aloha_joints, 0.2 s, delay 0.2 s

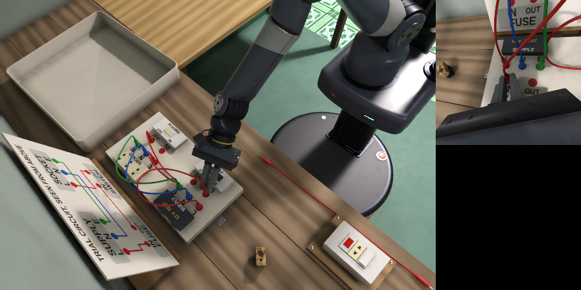R joints 20 56 90 99 26 -129, 634 -101 58, 68 23 -70, 32 -95 0, 9. Torso joints 527. Camera 827 195 853, -33 -39 -86, -70 71 -6
[0.344, 0.978, 1.567, 1.729, 0.462, -2.251, 0.09, 0.527]

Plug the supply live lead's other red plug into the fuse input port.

[0.341, 1.007, 1.559, 1.771, 0.459, -2.296, 0.00, 0.526]
